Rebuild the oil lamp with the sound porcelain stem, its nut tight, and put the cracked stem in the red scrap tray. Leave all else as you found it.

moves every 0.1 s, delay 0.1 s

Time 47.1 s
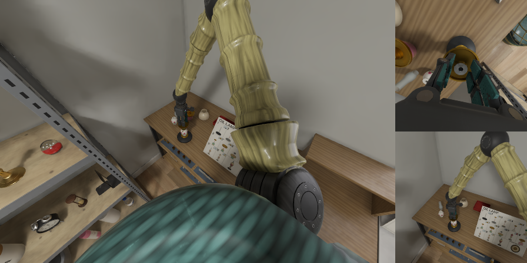C550 R474669419500600500444500417037e516506379 E461550

R499500499499558500500
R499499499500559500500
R499499499500559500500
R500500499500558500500
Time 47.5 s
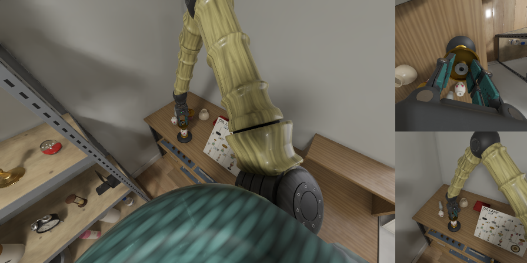C550 R474669419500600500400500502037e502504373 E461550

R500500500500558500500
R500499500499559500500
R499499500499559500500e472502487
R499499499500558500500
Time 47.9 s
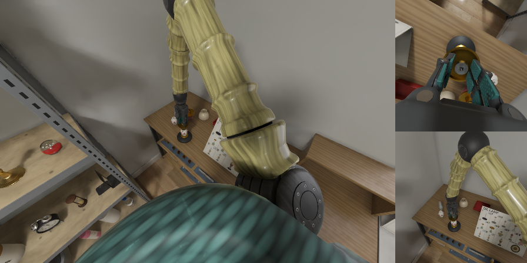C550 R474669419500600500430500572037e489504367 E461550

R500500499500558500500
R500500499500558500500
R499500500499559500500
R499499500499554500500e470509485
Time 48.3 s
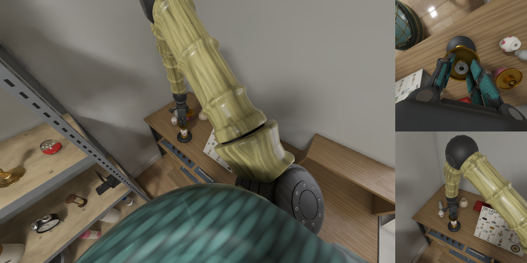C550 R474669418500600500511500599037e475506360 E461550

R499499500500548500500
R500500499500531500500
R500500499500513500500
hold
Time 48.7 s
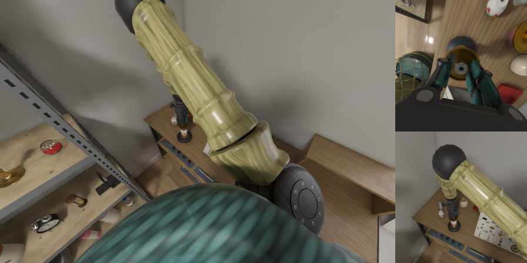C550 R474669418500600500565501576037e468509356 E461550

hold
R501500500500481500480
R501500500501461499500
R501500501501449500500
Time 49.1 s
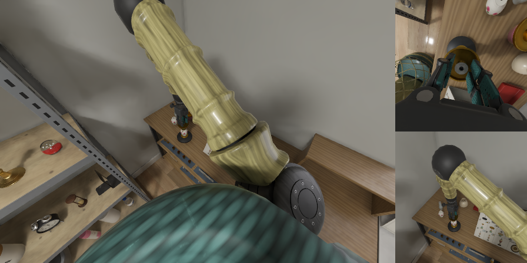C550 R475669419500600500550500587034e472507358 E461550

R501500500500444500500
R501500500500442500500
R501500500500441500500
R501500500500441500500
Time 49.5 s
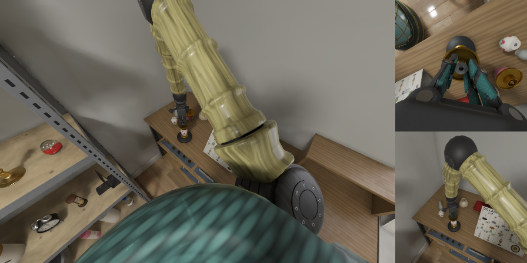C550 R474669419500600500469500595025e485504365 E461550

R501500500500441500490e535497516
R501500500500441500500
R501500500500441500500
R502500500500442500500
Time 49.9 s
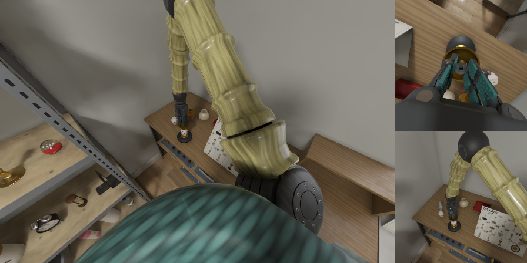C550 R474668419500600500406500535025e498503371 E461550

R502501499500441500500
R502501499500441500500
R502501499500441500500
R502501499500442500500
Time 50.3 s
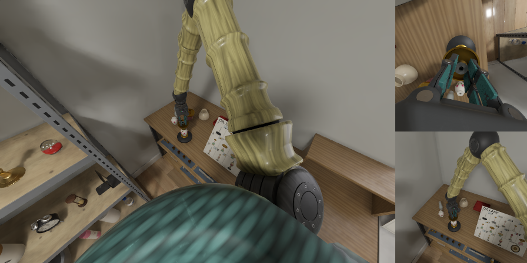C550 R474668419500600500414500449025e512505377 E461550

R502501500500442500500e539510515
R503501500500441500500
R503501500500441500500
R503501500500441500500
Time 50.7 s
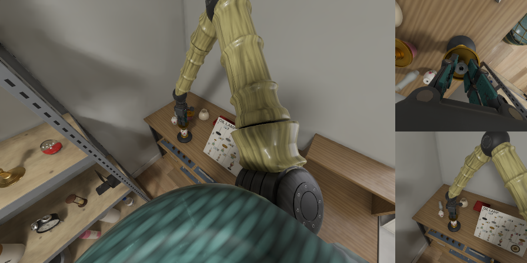C550 R474669419500600500485500401025e528509383 E461550

R502502500500441499500
R503502500500442499500
R503502500500441500500e535521510
R503502500500442500500
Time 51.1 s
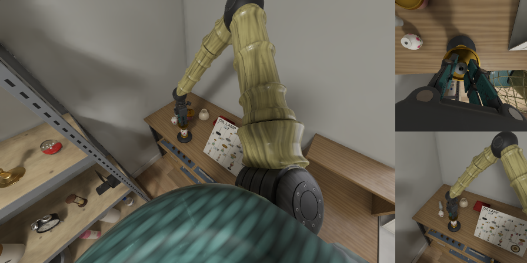C550 R474668419500600500567500426025e543517387 E461550

R503502500500444500500
R503502500500449500500e524518506
R503502500501458500512
R503502500500489499500
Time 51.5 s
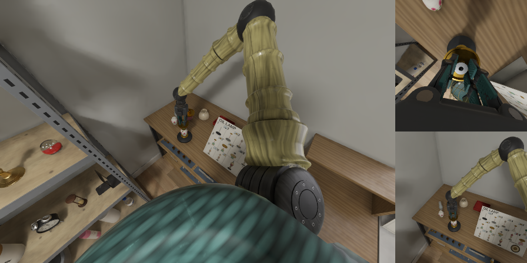C550 R474668419499600500600501497024e553524390 E461550

R502502500500524499500e491495499
R499500499500545500500
R499499498500554500500
R499498498500557500500
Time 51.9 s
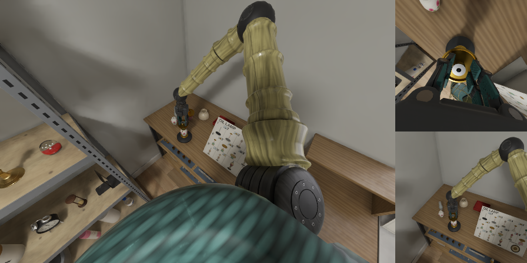C550 R475669419500600500587500451037e546519388 E461550

R499499499500558500500e471482492
R500500500500559500500
R500499500499559500500
R499498499499559500500
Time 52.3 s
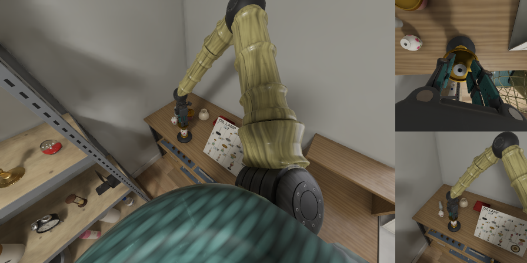C550 R474669419499600500528500404037e533511384 E461550

R499499499500559499500
R499499499500559499500
R499499500500559500500e466490488
R500500500500558500500
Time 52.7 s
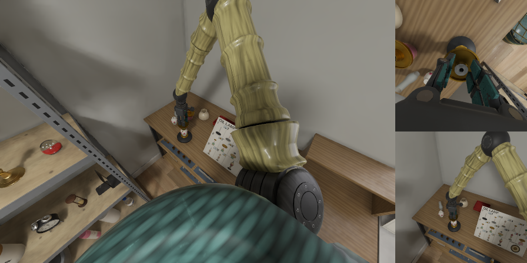C550 R475669419500600500442500418037e517506379 E461550

R500500500499558500500
R499499499499559500500
R499499499500559500500
R500499499500558500500
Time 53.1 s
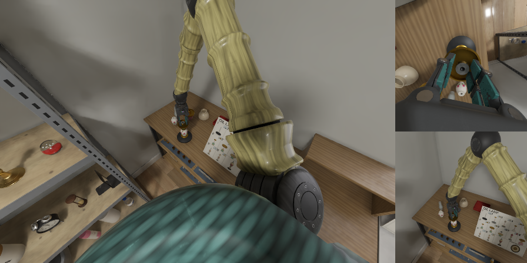C550 R474669419500600500400500493037e502503373 E461550

R500500499500558500500
R500500500499559500500e472501488
R499500500499559500500
R499499500500558500500
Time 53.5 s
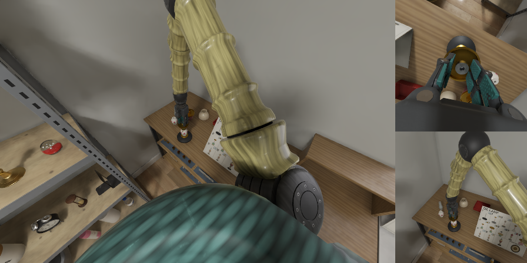C550 R474669419500600500441500580037e490504367 E461550

R500499499500558500500
R500499499500558500500
R500500499500558500500e468508484
R499500500499553500500
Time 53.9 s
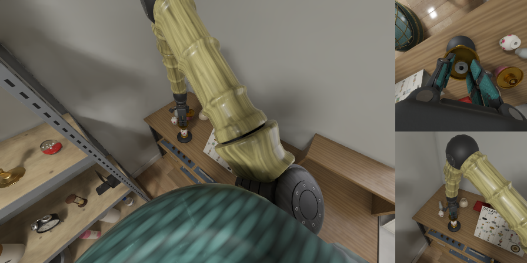C550 R475668419500600500514500599037e476506360 E461550

R499499500499546500480
R500499499500515500500
R500500499501478500500
R501500500501455500500
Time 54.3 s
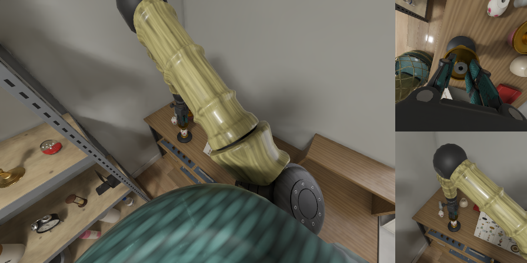C550 R475668419500600500552500585025e473507358 E461550

R501500500500445500500
R501500500500441499500e535492518
R501500500501440500500
R501500500500440500500
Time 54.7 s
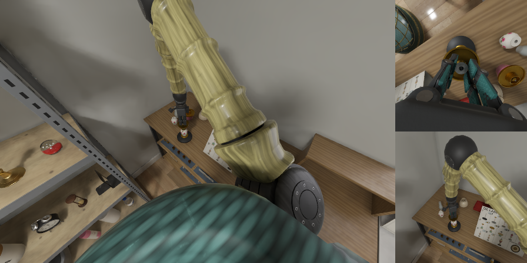C550 R475668419500600500463500593025e486504365 E461550

R501501500500441500500
R501501500500441500500
R501501500500441500500
R501501500500441500500
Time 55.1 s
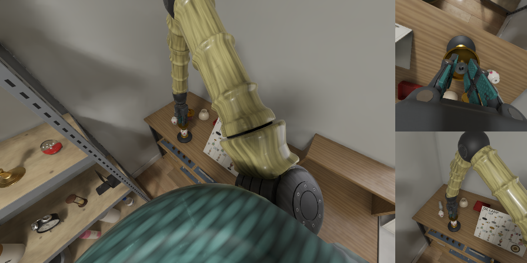C550 R474668419500600500408500540025e499503371 E461550

R501501499500441500500
R502501499500441500500
R502501499500441500500
R502501499500441500500
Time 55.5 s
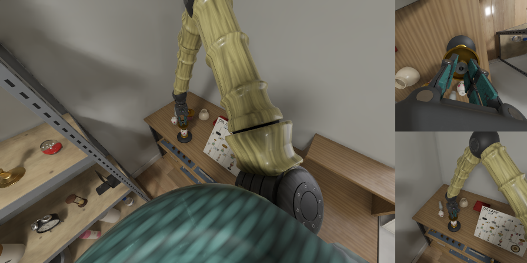C550 R474668419500600500411500454025e512505377 E461550

R502502499500441500500e539511515
R502502499500441500500
R503502499500441500500
R503502499500440500500
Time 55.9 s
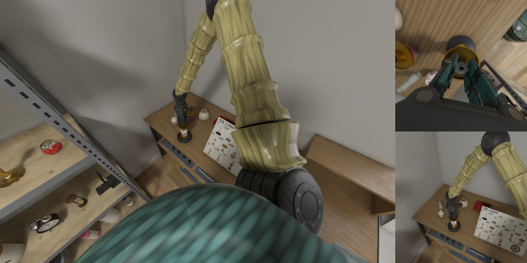C550 R474668419500600500480500402025e528509382 E461550

R503502500500441499500
R503502500500441499500
R503501500500441500500e535521510
R503501500500442500500
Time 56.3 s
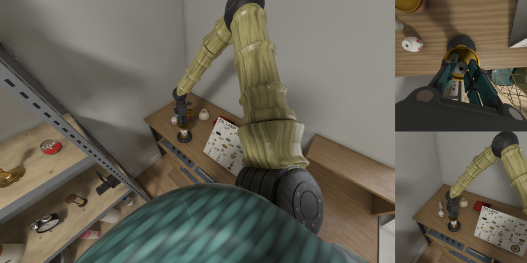C550 R474668419500600500564500423025e543517387 E461550

R503500500500444500500e529519507
R503499500501447499500
R502498500501453499500e520513504
R502496500500468499500
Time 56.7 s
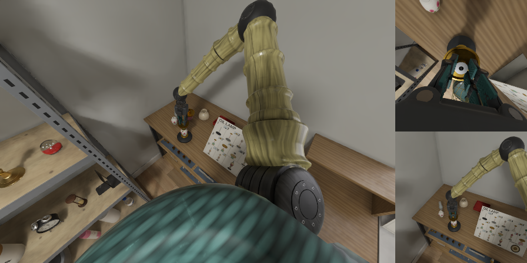C550 R474668419499600500600501494025e553524389 E461550

R503495500
R502496500500497499500
hold
hold
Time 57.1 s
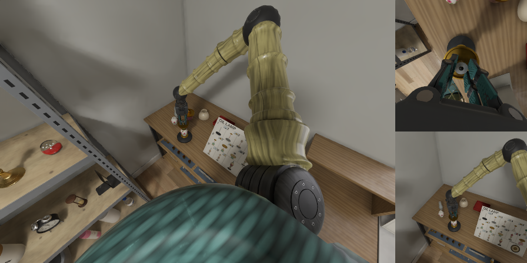C550 R474667419499600500599501515025e555525390 E461550

hold
R503491499500507499500
R505482497500516499500
R512475489500531500500
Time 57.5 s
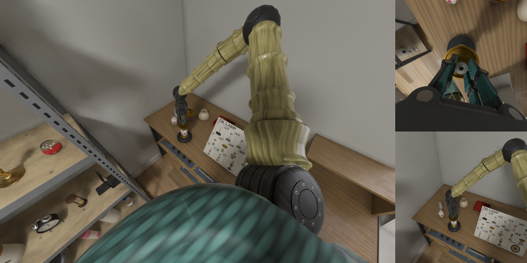C550 R475665418500600500600500508025e556521388 E461550

R519475480500544500500e509466483
R524485474500549499500e504467483
R527498473499550499500
R525513475499550499500
